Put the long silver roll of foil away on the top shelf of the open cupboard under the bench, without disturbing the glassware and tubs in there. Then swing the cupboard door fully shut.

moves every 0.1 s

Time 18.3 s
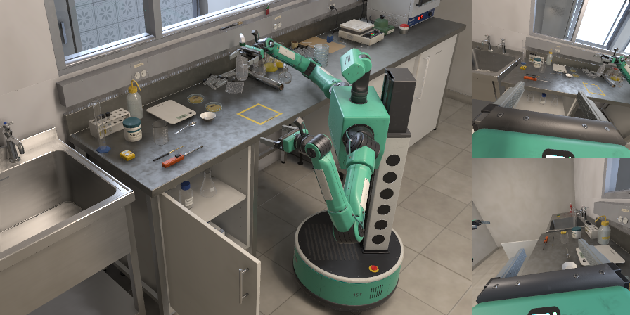C533 R495747848438507422422500563110e597792931 L524746668432516571572497569110e597822619

R501499500 L501499500
R508499506502503498500
R519499514504507496496
R531500525507512493500
R538502533509516490500
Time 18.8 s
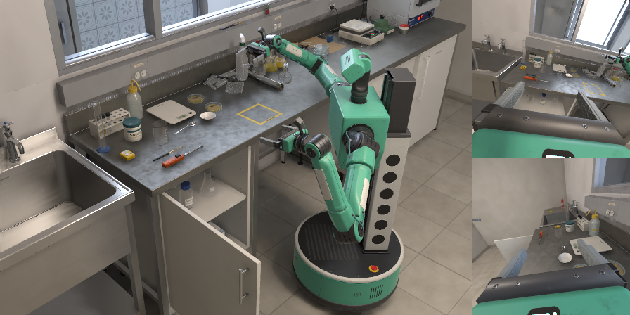C533 R503747855429517431430500572106e607789933 L524746668432516571572497569110e597822619

R537506539509519488500
R533510542508521488494
R526515544506522488500
R520518544505523488500
R511524544504524488500
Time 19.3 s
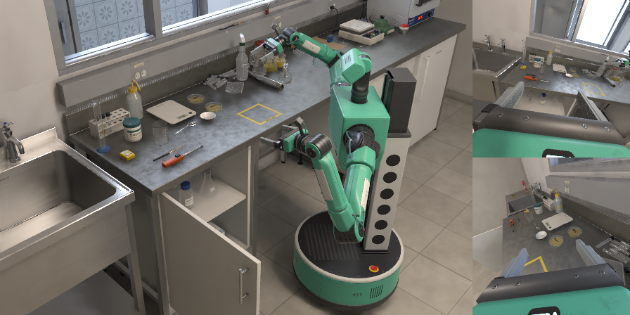C533 R517755877415540465463503593100e632782934 L524746668432516571572497569110e597822619

R504528544502524488495
R497531545500524489500e511494498
R494534544500525491500e505497499
R493535542500526492500
R496534540499526492494
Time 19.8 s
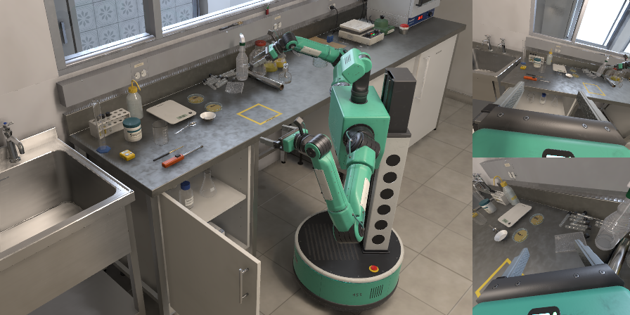C533 R514772900417555503508505600089e639779933 L524746668432516571572497569110e597822619

R502532537498526492500
R509529534499526493500
R518525529499526493500
R526522525499526493493
R533518521499525493500
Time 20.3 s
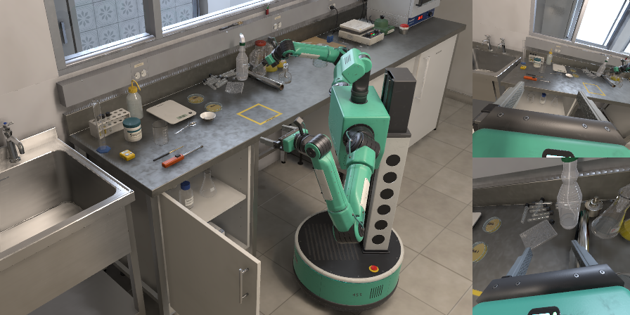C533 R522786916434565537552504585082e640776933 L524746668432517571572497569110e597822619

R539515518499524493500
R539510513499521494500
R533506508499516495500
R522503504500510497500
R510501502
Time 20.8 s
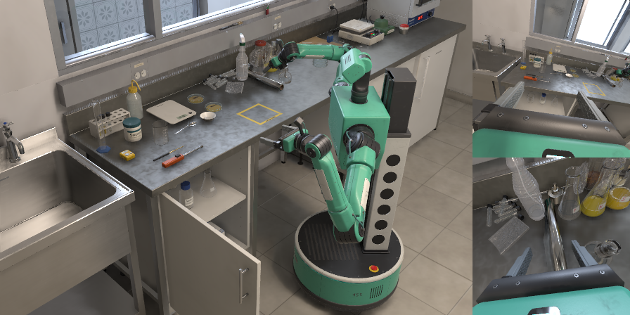C533 R538790921452570553574500567082e646772931 L524746668432516571572497569110e597822619

hold
R501500500
hold
R498506505
R492517513501500501500
R487527519
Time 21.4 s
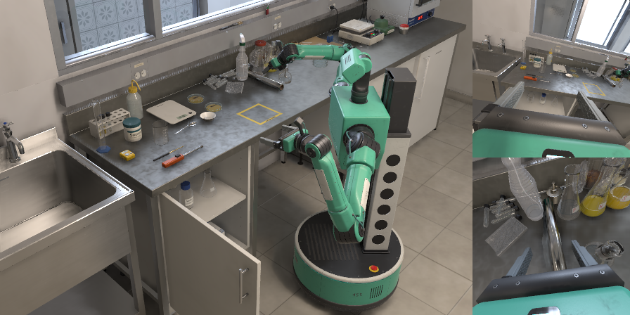C533 R536794923452570553574500567082e647771931 L524746668432516571572497569110e597822619

R485533522502500502500e500502501
R487533519
R491529513
R496523507
R498516503
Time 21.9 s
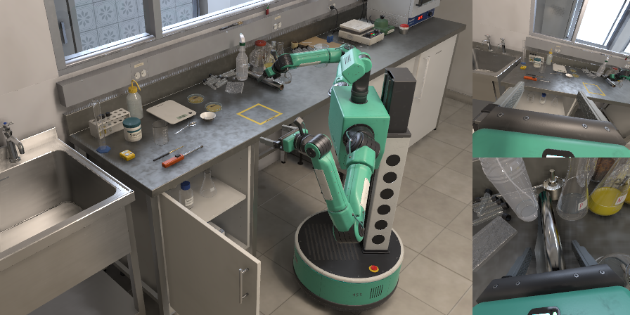C533 R530809931451568554574500567082e646772931 L524746668432517571572497569110e597822619

R500508501
R501503500
R501500500
R501499500500500500495
hold
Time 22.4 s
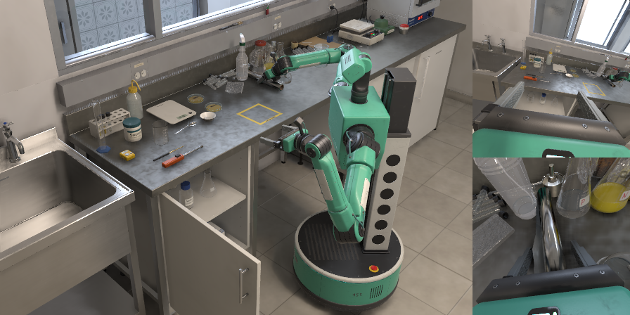C533 R530812932451568554574500567077e645772931 L524746668432516571572497569110e597822619

R501499500500500500495
hold
R501499500500500500495
hold
R501499500500500501495
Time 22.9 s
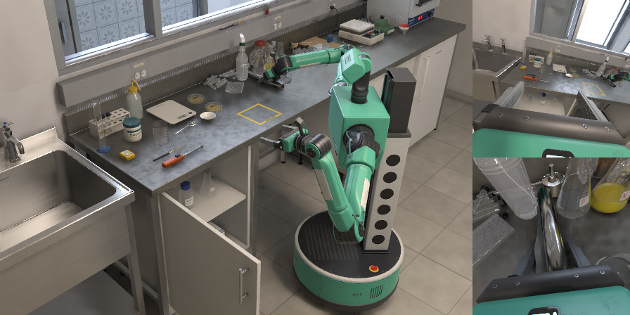C533 R530812932451569554574500567067e645772931 L524746668432516571572497569110e597822619

hold
R501499500500500500495
hold
R501499500500500500495
hold
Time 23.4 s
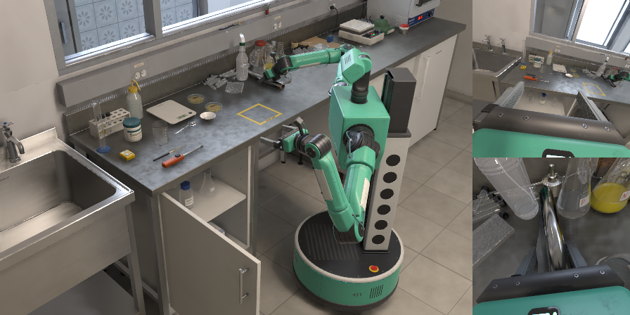C533 R530812932451568554574500567059e646771931 L524746668432516571572497569110e597822619

R501500500500500500495
R502496500500500500504
R503491499
R506482497
R509474494
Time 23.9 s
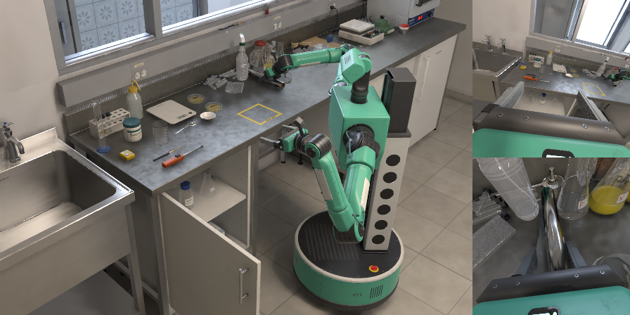C533 R531808931451569554574500567058e646771931 L524746668432517571572497569110e597822619

R513467491
R516461488
R519458486
R521458483
R520462483e502503500
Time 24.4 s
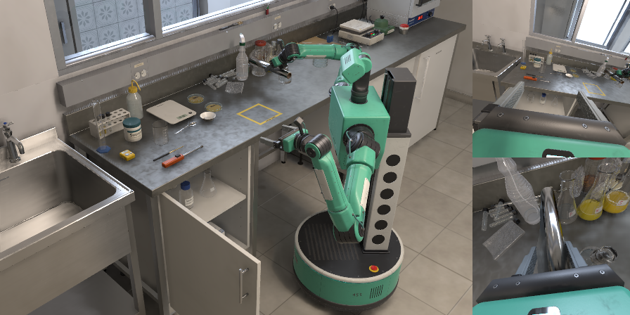C533 R539789925451568554574500567058e651770929 L524746668432516571572497569110e597822619

R517469485e499503501
R512480491e498503501
R506491496
hold
hold
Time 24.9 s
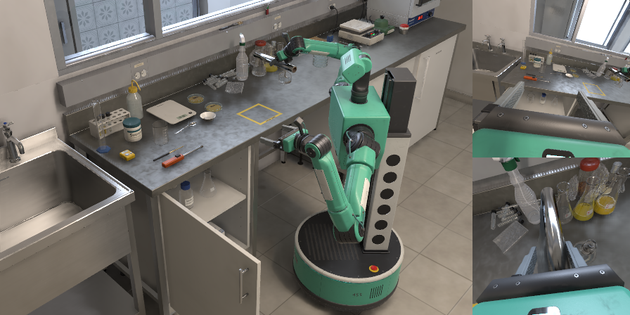C533 R544781921451568554574500567058e651771930 L524746668432517571572497569110e597822619

R501497499500499500500 L502500502500501500500
R506490493501494501500 L505502515497505499500
R510482485501487502500 L507505530494510498500
R510478476501481503500 L511506544492515497500
R505479470501476504500 L513508553490519497495e486480498
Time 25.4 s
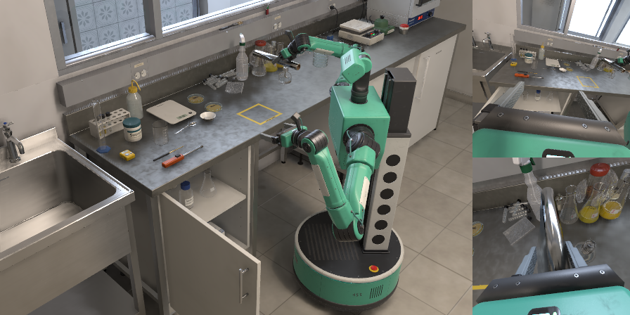C533 R546775915442567546562501578058e657772928 L527748679442524578580499560110e596818618

R498485465500474505500 L514508558489521497500e476479502
R492491463498473505500 L514508560489521498500e464481509
R488497461497473505500 L515507561489522498500
R485500460496473505500 L515506561489522498495
R484503459496473504500 L516503560490522499500
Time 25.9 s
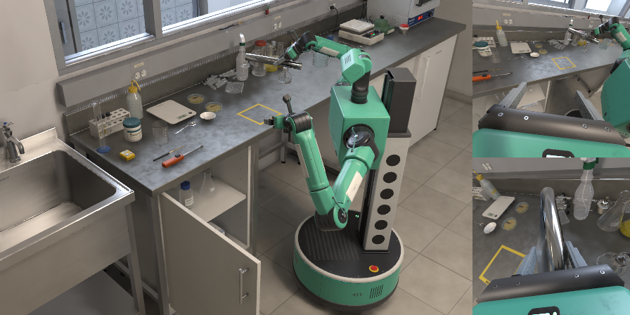C533 R542771896422562512520506598058e659778928 L534752710475543587597504525100e577808624

R484505457496473503500 L517501560491522499500
R487506455496472503500 L518497559491522498500
R490506453497472502500 L519493557492522497496
R494505451498472501500 L520487555494521495500
R498505448499472500500 L520483553496520493500
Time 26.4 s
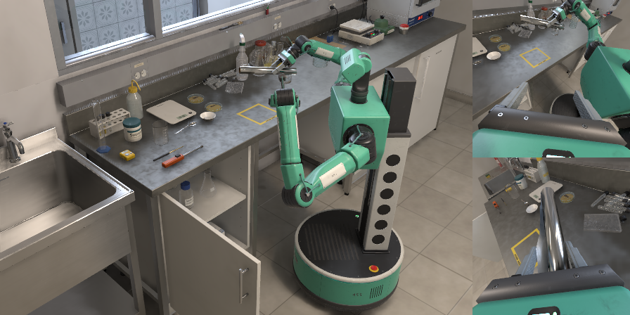C533 R536774872425559470471512595058e650782931 L543750740512556582599500486096e548797646

R503506446500472500500 L519484553497516493500
R507506445502472500500 L516489553497512493496
R510505444503472500500 L512499553497507496500
R512505444504473500500 L507509554497503500494
R515506443505473501500 L503519554498500504500
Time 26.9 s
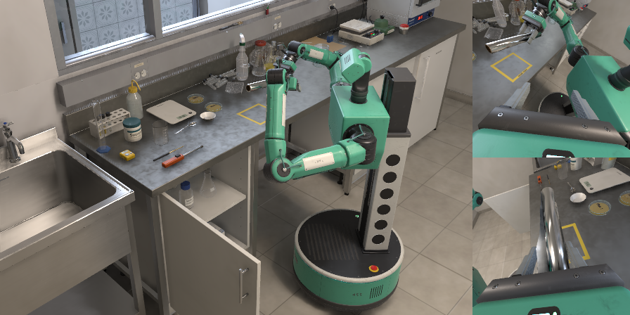C533 R539777845448561440429509570058e630784934 L550748769532560574594490467086e532787670

R518505442506473502500 L500525552498498506500
R520505442507474503500e434505494 L497530549497496508500
R521504445507475503500e432501489 L496531546497495508500
R519503452506479503500e440499486 L496528539498495508500e492501523
R516502462504483503500 L497522529498495507500e495503517
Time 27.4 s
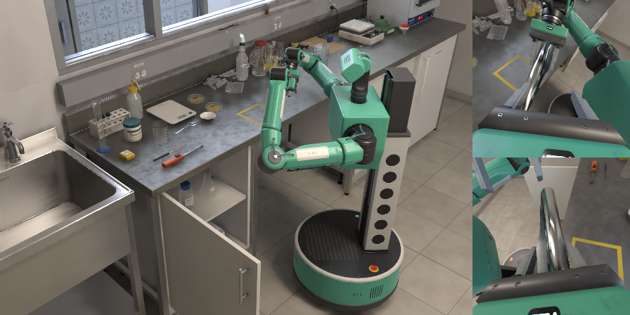C533 R548780817475567430406499533058e596785931 L549762794521567571596500472086e527786685

R510501478502490502500 L498512515
L500503505
hold
R501499499
hold
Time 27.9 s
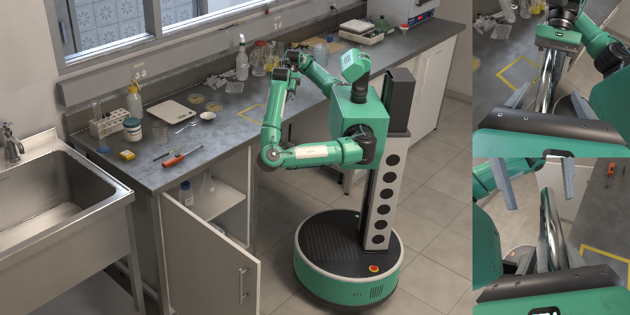C533 R551781812480568430403496525058e590785929 L548766799516568571597503475086e527786688

R501499499
R501498499 L501499497
R502498498 L502498497
hold
hold
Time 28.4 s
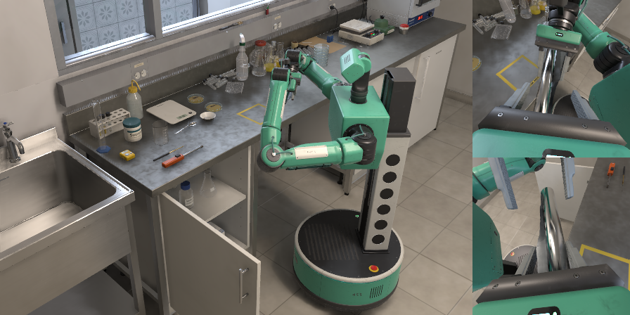C533 R551781811480568430403497525058e589785928 L548765798516568571597503475086e527786688

hold
L500512505
L500524511500500500495
L500532513
L500530512500500501495
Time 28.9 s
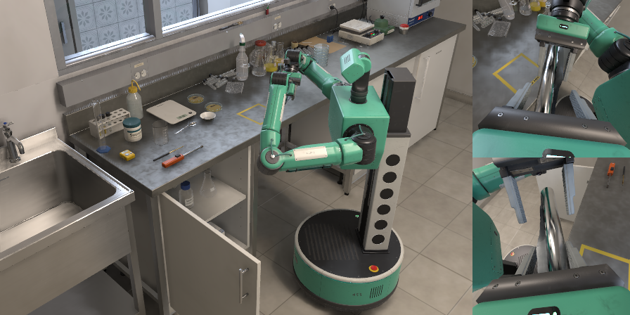C533 R551781811480568430403497525058e589785928 L548773802516568571597503475081e527791689

L500524508500500501495
L501516504
L501508501
hold
hold
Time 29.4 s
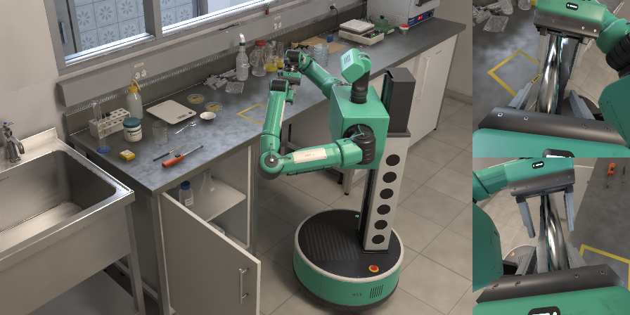C533 R551781811480568430403497525058e589785928 L548781805516568571597504475076e527796689

L501499499500500500495
hold
L501499499500500500495
hold
L501499499501500500495
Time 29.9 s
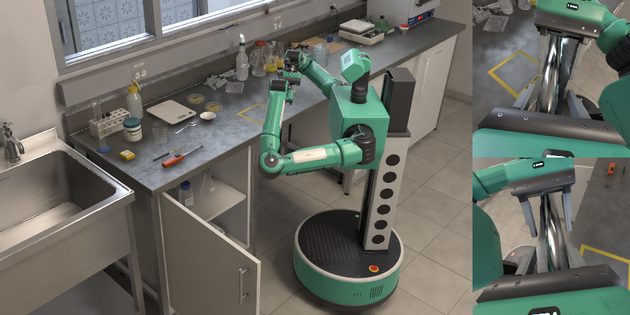C533 R551781811480568430403497525058e589785928 L548781805516569571597503475066e527796690

hold
L501499498500500500495
hold
L501499499500500500495
hold
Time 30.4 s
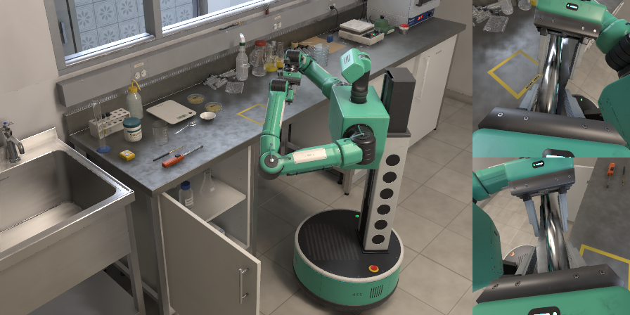C533 R551781811480568430403497525058e589785928 L548781805516568571597503475051e527796689

L502500499500500500495
hold
L501499499500499500495
hold
L501499499500500500495
hold
